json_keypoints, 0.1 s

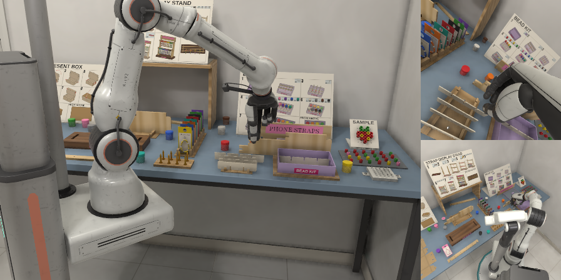R 592 31 104, 2 1 -100, 69 72 2, 9, tips 21 51 177, 34 81 178, 9 82 178, -14 57 94, -30 55 84. Base. Camera -269 -929 543, 54 77 -34, 82 -57 1
{"arm": {"points": [589.3, 29.5, 223.6, 582.2, 20.1, 103.3, 602.2, 41.0, 104.0], "thumb": [21.2, 51.3, 176.5], "index": [33.6, 81.5, 178.3], "middle": [9.0, 81.6, 178.0], "ring": [-14.1, 57.3, 93.7], "little": [-30.2, 55.0, 84.2]}, "base": [0.0, 0.0, 0.000]}

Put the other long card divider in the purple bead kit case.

{"arm": {"points": [564.7, 53.3, 206.1, 555.6, 43.0, 86.1, 575.1, 63.8, 86.2], "thumb": [21.3, 51.8, 176.5], "index": [33.5, 81.4, 178.4], "middle": [9.3, 81.3, 177.8], "ring": [-14.3, 57.4, 93.1], "little": [-29.7, 55.0, 84.2]}, "base": [-0.1, 0.0, 0.000]}
